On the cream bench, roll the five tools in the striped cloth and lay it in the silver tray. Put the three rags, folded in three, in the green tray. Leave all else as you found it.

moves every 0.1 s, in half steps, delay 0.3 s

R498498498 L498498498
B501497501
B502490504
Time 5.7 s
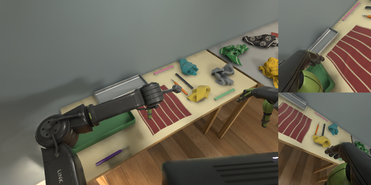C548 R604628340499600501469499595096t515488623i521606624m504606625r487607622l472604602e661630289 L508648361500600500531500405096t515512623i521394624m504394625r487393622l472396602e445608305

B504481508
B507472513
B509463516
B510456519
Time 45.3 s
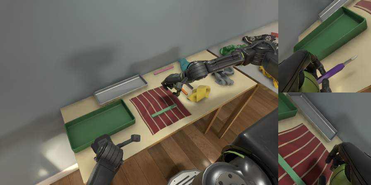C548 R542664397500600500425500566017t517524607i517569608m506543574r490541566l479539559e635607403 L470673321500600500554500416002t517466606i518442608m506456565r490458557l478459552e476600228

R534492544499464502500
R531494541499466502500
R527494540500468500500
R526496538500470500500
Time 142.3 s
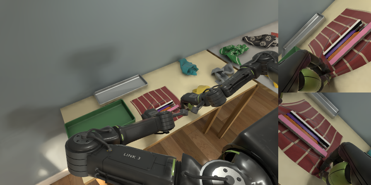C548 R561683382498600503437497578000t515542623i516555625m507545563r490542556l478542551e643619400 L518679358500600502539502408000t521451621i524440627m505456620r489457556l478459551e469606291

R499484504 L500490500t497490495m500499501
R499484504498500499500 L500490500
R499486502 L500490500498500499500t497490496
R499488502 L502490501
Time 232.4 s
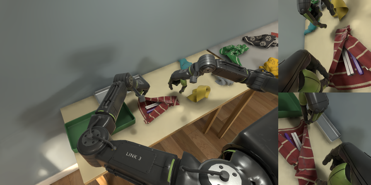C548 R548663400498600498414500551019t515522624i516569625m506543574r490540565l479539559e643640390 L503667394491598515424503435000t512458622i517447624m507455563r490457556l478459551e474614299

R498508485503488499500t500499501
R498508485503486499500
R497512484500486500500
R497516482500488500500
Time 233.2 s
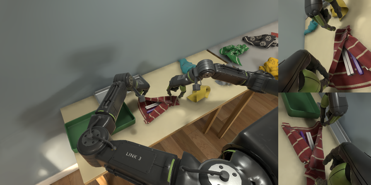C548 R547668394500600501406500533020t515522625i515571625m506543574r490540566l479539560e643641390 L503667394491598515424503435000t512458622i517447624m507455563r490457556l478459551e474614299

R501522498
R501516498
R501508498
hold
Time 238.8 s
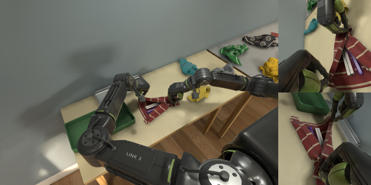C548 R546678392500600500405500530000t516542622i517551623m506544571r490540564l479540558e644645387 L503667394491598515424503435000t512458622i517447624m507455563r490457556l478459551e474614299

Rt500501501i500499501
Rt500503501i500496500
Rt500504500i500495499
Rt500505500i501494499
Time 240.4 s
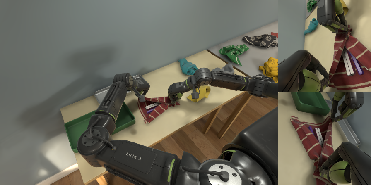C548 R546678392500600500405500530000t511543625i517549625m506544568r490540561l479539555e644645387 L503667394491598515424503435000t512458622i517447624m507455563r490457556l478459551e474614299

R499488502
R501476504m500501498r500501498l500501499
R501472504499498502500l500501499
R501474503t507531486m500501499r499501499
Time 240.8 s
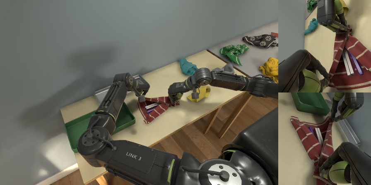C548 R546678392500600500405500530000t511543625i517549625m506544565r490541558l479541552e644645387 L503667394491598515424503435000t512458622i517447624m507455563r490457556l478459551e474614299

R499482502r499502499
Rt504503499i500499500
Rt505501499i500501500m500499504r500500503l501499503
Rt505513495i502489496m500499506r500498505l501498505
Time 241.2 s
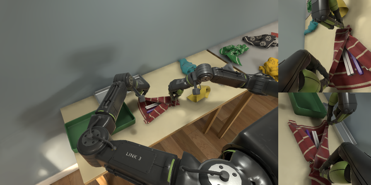C548 R546673393499600500404499529000t511543625i517549625m506545563r490542556l478542551e644643388 L503667394491598515424503435000t512458622i517447624m507455563r490457556l478459551e474614299

Rt504523490i504478490m500499504r500499504l501499503
Rm500500497r500501498l500501498
Rt503510496i501491496m500500497r500501497l500501498
R503498499t506507498i501499499m500500499r500500498
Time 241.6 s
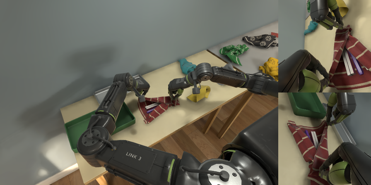C548 R546672393499600500404499529000t513542625i517552626m506544566r490542559l479540554e644643388 L503667394491598515424503435000t512458622i517447624m507455563r490457556l478459551e474614299

Rt526516493i499525504m499498517r500498504l501499501
Rt542528482i500558497m498520551r499500532l502497515
Rt543538469i504580477m497573556r495535560l495511542
Rt524540462i509564471m499604522r491591544l485552547
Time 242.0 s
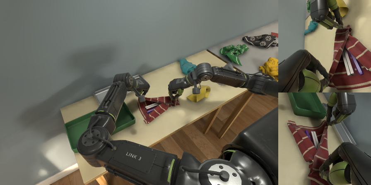C548 R546672393499600500404499529000t514543624i517553626m506544566r490542558l478541553e644643388 L503667394491598515424503435000t512458622i517447624m507455563r490457556l478459551e474614299

Rt505534465i510535476m500584490r494597510l477580519
Rt494523476i506511490l484567493
Rt496510489m500508494r501517490l494531486
Rt496498504i501492508m500481511r501495504l500506495
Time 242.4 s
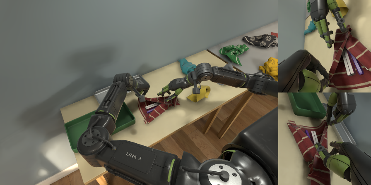C548 R546672393499600500404499529029t563587589i523636606m504627621r483600621l469568604e644643388 L503667394491598515424503435000t512458622i517447624m507455563r490457556l478459551e474614299

Rt495488514i503486512m500424513r503452517l503482511
Rt487482519i502473518m501398475r506410492l513438508
Rt479480517m501422442r506415453l518422475
Rt481490507i500486507m501469445r501451442l513444452
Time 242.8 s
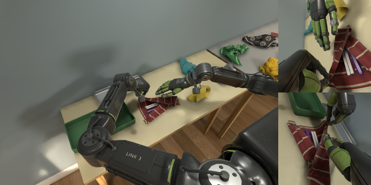C548 R546672393499600500404499529024t557602574i527640602m504642612r483635607l458618591e644643388 L503667394491598515424503435000t512458622i517447624m507455563r490457556l478459551e474614299

Rt488493503i500494503r500490463l508482459
Rt497497500r501500486l503500484
Rt500498499i500498501m500500498r500501494l501501495
Rt500498500r501500498l500500498
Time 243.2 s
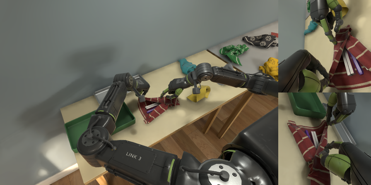C548 R546672393499600500404499529000t536582595i529613620m505540571r489537574l476537573e644643388 L503667394491598515424503435000t512458622i517447624m507455563r490457556l478459551e474614299

Rr500500499l500500498
R501498498500504500500r500500499
R503498499499506502500
R503498499498508506500 L501496498
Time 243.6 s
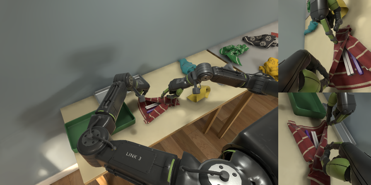C548 R546672393499600500404499529000t533579594i529610621m505540564r490538559l478537555e644643388 L503667394491598515424503435000t512458622i517447624m507455563r490457556l478459551e474614299

R503496499498512508500
R503496499498516508500
R503498499500516508500 L501496498
R503498497499516510500
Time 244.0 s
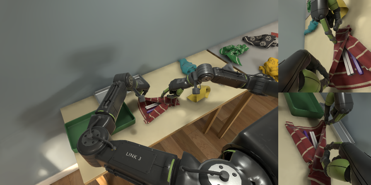C548 R546672393497600499406497534000t533578595i529610621m505540564r490538559l478537555e644644388 L503667394491598515424503435000t512458622i517447624m507455563r490457556l478459551e474614299

R504498495499518510500 L501494498
R503498497499518510500
R503498497497516510500 L500496500
R504498495498514508500 L500496500
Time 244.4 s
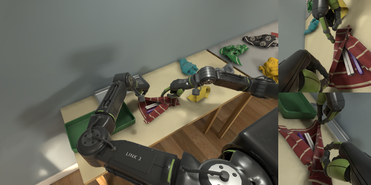C548 R546672393491600499410492544000t533578595i529610621m505540564r490538559l478537555e646646385 L503666393491598515424503435000t512458622i517447624m507455563r490457556l478459551e473614299

R504498495500514508500 L501494498
R504498495500514508500
R504498493500514508500 L501496498
R504498493498514506500e505508491 L501496498
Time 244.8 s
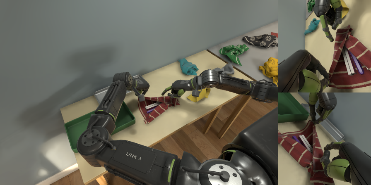C548 R546672392483599498418487556000t533578595i529610621m505540564r490538559l478537555e648650382 L503666394491598515424503435000t512458622i517447624m507455563r490457556l478459551e473614299

R502498492498512506500
R502498492500512506500 L501496498
R504500493500512506500 L501496498
R504498493498510506500 L501494498
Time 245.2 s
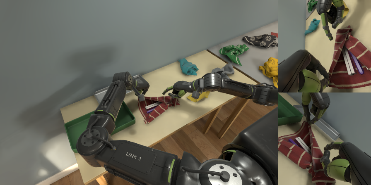C548 R547671391477597500425483564000t533578595i529610621m505540564r490538559l478537555e650652380 L503665393491598515424503435000t512458622i517447624m507455563r490457556l478459551e473614299

R503498490498510506500
R503498490500510506500 L500496500
R503498490501508504500 L500496500
R502498492499506504500 L501494498
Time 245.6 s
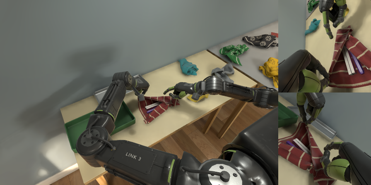C548 R547672390473596501432480570000t533578595i529610621m505540564r490538559l478537555e650655377 L502665393491598515424503435000t512458622i517447624m507455563r490457556l478459551e473613299

R502500492499508504500
R503500490499508504500 L501496498
R502498488499506504500 L501496498
R501498490501504503500 L501494498
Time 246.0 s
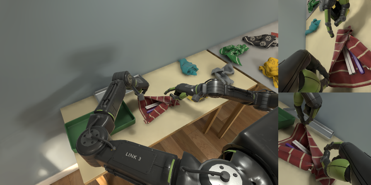C548 R547671388469595502436478574000t533578595i529610621m505540564r490538559l478537555e650657374 L502664393491598515424503435000t512458622i517447624m507455563r490457556l478459551e473613299

R501498490499504502500
R501498490499504502500 L501496498
R503498490 L500496500
R504498489499502502500 L500494500
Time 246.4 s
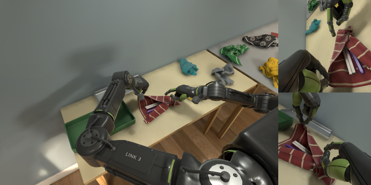C548 R547672386467594503441477577000t533578595i529610621m505540564r490538559l478537555e650659372 L502664393491598515424503435000t512458622i517447624m507455563r490457556l478459551e473613299

R502498488 L501494498
R498500487 L501494498498500499500
R495502484
R487504475 L501496498
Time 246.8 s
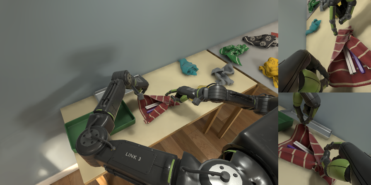C548 R547671384466594503443477579000t533578595i529610621m505540564r490538559l478537555e650660370 L502663393491598515424503435000t512458622i517447624m507455563r490457556l478459551e473613299

R479506468 L501496498
R477510468
R480512471 L501494498
R485516481
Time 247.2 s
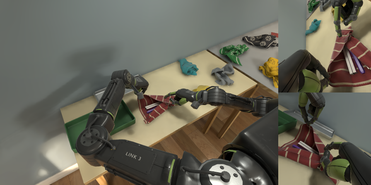C548 R546672381466594503443477579000t533578595i529610621m505540564r490538559l478537555e648662368 L502663393491599514424503435000t512458622i517447624m507455563r490457556l478459551e473613299

R492520491
R497522497e503502499 L500496500
R497522501 Le499494502
R499518504
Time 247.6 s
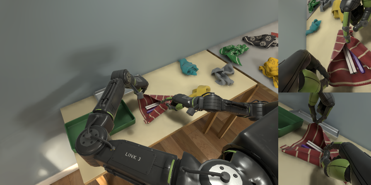C548 R541676375466594503443477579000t533578595i529610621m505540564r490538559l478537555e643665364 L501662393491599514424503435000t512458622i517447624m507455563r490457556l478459551e473612299

R499514502 L503496499
hold
hold
R502498501
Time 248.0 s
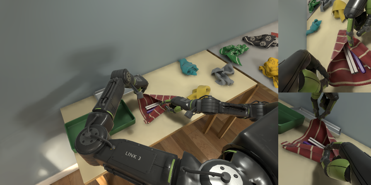C548 R540681375466594503443477579000t533578595i529610621m505540564r490538559l478537555e644665364 L501662393491599515424503435000t512458622i517447624m507455563r490457556l478459551e473612299

R502498501
hold
hold
hold
R503496499
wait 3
R499496504499502497500
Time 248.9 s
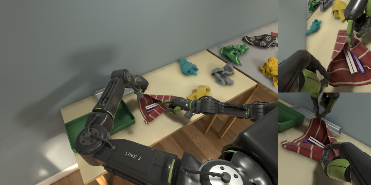C548 R540681375466594503443477579000t533578595i529610621m505540564r490538559l478537555e644665364 L501662393491599514424503435000t512458622i517447624m507455563r490457556l478459551e473612299

R498494508497502495500
R494492511495500494500
R495494515494500492500
R494492519493500489500
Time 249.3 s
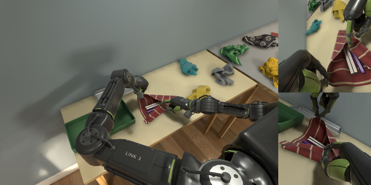C548 R540681375467594503443477579000t533578595i529610621m505540564r490538559l478537555e643665364 L501662393491599514424503435000t512458622i517447624m507455563r490457556l478459551e473612299

R495492522491502489500
R497492522493502489500
R500494521496500492500
R503494524
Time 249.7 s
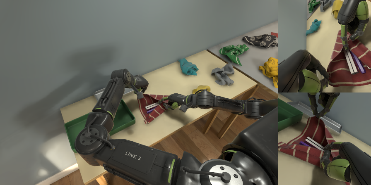C548 R539680379472596499442484580000t533578595i529610621m505540564r490538559l478537555e639663367 L501662393491599514424503435000t512458622i517447624m507455563r490457556l478459551e473612299

R507496525498500499500
R512498527
R518500529
R520502529
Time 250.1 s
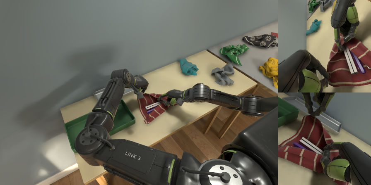C548 R538679385478597495442491581000t533578595i529610621m505540564r490538559l478537555e636661370 L501662393491599514424503435000t512458622i517447624m507455563r490457556l478459551e473612299

R524504531
R526502529e527488513
R525502529e527488513
R523502526e524490510
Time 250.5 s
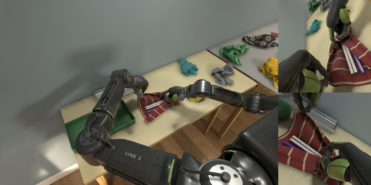C548 R542680391478597495442491581000t533578595i529610621m505540564r490538559l478537555e639660372 L501662393491599514424503435000t512458622i517447624m507455563r490457556l478459551e473612299

R524502524 L501498498
R526502525
R525502527
R523502526
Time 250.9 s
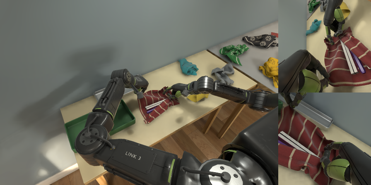C548 R547681398478597495442492581000t533578595i529610621m505540564r490538559l478537555e645657375 L501662393491599514424503435000t512458622i517447624m507455563r490457556l478459551e473612299

R523502526
R521502526
R519502527
R518502529
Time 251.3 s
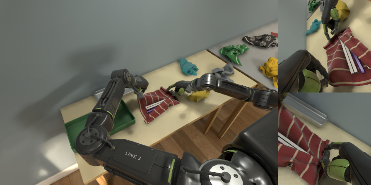C548 R552682403478597495442492581000t533578595i529610621m505540564r490538559l478537555e651656376 L501662393491599514424503435000t512458622i517447624m507455563r490457556l478459551e473612299

R516502530
R512502527
R510502520
R508502515
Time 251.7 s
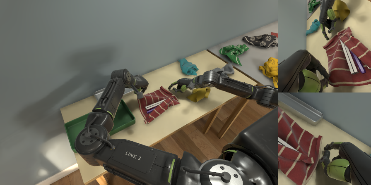C548 R556683410478597495442492581000t533578595i529610621m505540564r490538559l478537555e654654377 L501662393491599514424503435000t512458622i517447624m507455563r490457556l478459551e473612299

R505500510
R503498505
hold
hold
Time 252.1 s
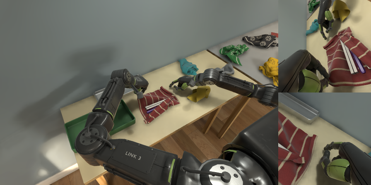C548 R558684415478597495442492581000t533578595i529610621m505540564r490538559l478537555e656652378 L501662393491599514424503435000t512458622i517447624m507455563r490457556l478459551e473612299

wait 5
L497502501
L494506506498500499500
R501500498 L490510512497498497500
L487514515497498497500
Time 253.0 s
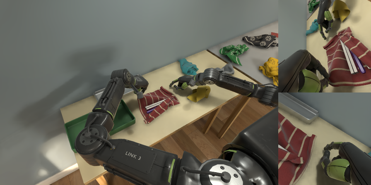C548 R558684415478598495442491581000t533578595i529610621m505540564r490538559l478537555e656652378 L501662393491599514424503435000t512458622i517447624m507455563r490457556l478459551e473612299

R501498498 L482522517497498497500
L479526519497496497500
L478528518495496496500
L480528517495496496500
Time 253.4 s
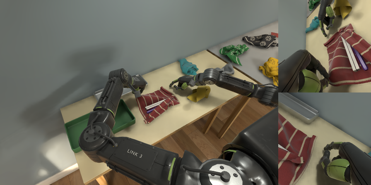C548 R558684415478598495442492581000t533578595i529610621m505540564r490538559l478537555e656652378 L498665396493599512425503434000t512458622i517447624m507455563r490457556l478459551e474613302

L482530517495496496500
L483532515494494498500
L486530512494494498500
L489524507496496499500
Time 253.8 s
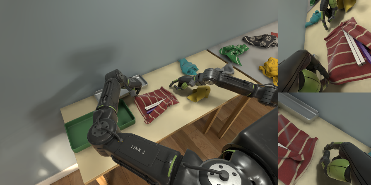C548 R558684415478598495442492581000t533578595i529610621m505540564r490538559l478537555e656652378 L494672400496600508427502431000t512458622i517447624m507455563r490457556l478459551e478616307

L492516504498498499500
L495510503500498500500
L497504501500498500500
hold
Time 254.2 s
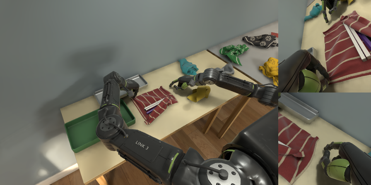C548 R558684415478598495442492581000t533578595i529610621m505540564r490538559l478537555e656652378 L491679403498600504430501429000t512458622i517447624m507455563r490457556l478459551e483619313

L501498498
hold
hold
Lt506481492i504519491r500500501
Lt504494497i501507496m500499503r500500503l501501503
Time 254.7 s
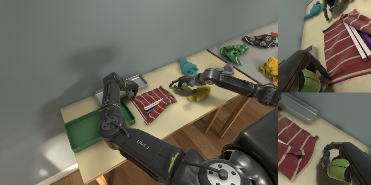C548 R558684415478598495442492581000t533578595i529610621m505540564r490538559l478537555e656652378 L490680403498600503430501428000t512458622i517447624m507455563r490457556l478459551e484620314

Lt503510502i499491501m500503506r500504506
Lt503517502i498484502m500501510r500503508l501502507
Lt503519502i498482502
Lt500511501i499490501m500499505r500500504
Lt500503500i500498500r500500502l500500502
hold
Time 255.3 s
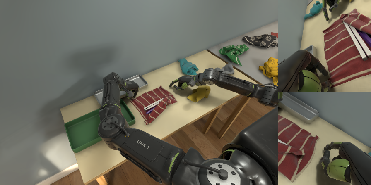C548 R558684415478598495442492581000t533578595i529610621m505540564r490538559l478537555e656652378 L490680403498600503430501428002t515466623i516440624m507457569r490460562l479460555e484620314

Lt500499500
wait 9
R501494496 L498490499502500501500
R501490496500498500500 L496480501504500501500
R501486496501496498500 L496470501504500501500
R502484494501496498500 L497464497504500501500e487478494
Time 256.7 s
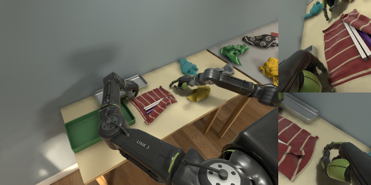C548 R558684415478598495442492581000t533578595i529610621m505540564r490538559l478537555e656652378 L490680403498600503430501428017t515476624i515430625m507456574r490460566l479461559e484620314

R502480492499494496500 L499456483502502501500
R504474493499492496500 L503452470500504500500
R503474490499494496500 L509454457500506500500
R503474490499494496500 L514458450500506500500
